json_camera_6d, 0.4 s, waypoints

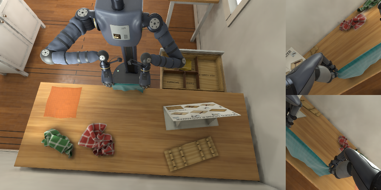R -226 -83 971, -1 33 94, 11 94 -33, 0, tips 14 37 125, 22 50 126, 4 49 125, -13 47 121, -27 49 109. L -4 -71 972, -1 30 95, 6 -95 30, 0, tips 15 -39 125, 21 -51 126, 4 -48 125, -13 -47 122, -28 -49 109. Base. Camera 1202, 1 -30 -95
{"right": {"position": [-0.226, -0.083, 0.971], "rotation": [0.994, -0.102, 0.047, 0.112, 0.938, -0.327], "gripper": 0.000, "thumb": [0.014, 0.037, 0.125], "index": [0.022, 0.050, 0.126], "middle": [0.004, 0.049, 0.125], "ring": [-0.013, 0.047, 0.121], "little": [-0.027, 0.049, 0.109]}, "left": {"position": [-0.004, -0.071, 0.972], "rotation": [-0.998, -0.065, 0.008, 0.064, -0.950, 0.305], "gripper": 0.000, "thumb": [0.015, -0.039, 0.125], "index": [0.021, -0.051, 0.126], "middle": [0.004, -0.048, 0.125], "ring": [-0.013, -0.047, 0.122], "little": [-0.028, -0.049, 0.109]}, "base": [0.000, 0.000, 0.000]}

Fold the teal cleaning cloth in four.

{"right": {"position": [-0.228, -0.051, 0.958], "rotation": [0.994, -0.103, 0.047, 0.112, 0.938, -0.327], "gripper": 0.000, "thumb": [0.017, 0.053, 0.119], "index": [0.020, 0.041, 0.121], "middle": [0.004, 0.045, 0.123], "ring": [-0.013, 0.048, 0.121], "little": [-0.027, 0.049, 0.109]}, "left": {"position": [-0.006, -0.042, 0.947], "rotation": [-0.997, -0.081, 0.010, 0.080, -0.949, 0.306], "gripper": 0.000, "thumb": [0.016, -0.053, 0.120], "index": [0.021, -0.042, 0.123], "middle": [0.004, -0.045, 0.124], "ring": [-0.013, -0.048, 0.122], "little": [-0.028, -0.049, 0.109]}, "base": [0.000, 0.000, 0.000]}
